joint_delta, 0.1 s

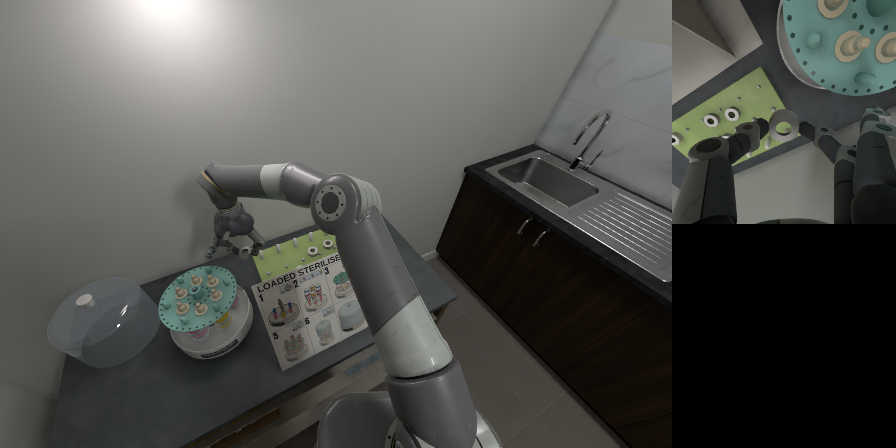R joints -17 59 45 64 -65 85 -49, 601 446 220, 1 0 -100, 11 99 0, 39, tips 0 -32 176, 30 109 170, 0 30 178, -30 109 170. Torso joints 854. Base. Camera 21 156 906, 71 -1 -70, -2 -100 0

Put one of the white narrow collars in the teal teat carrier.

R487465519534501513522485t500505499i500502499m500493498r500497501 B500500500
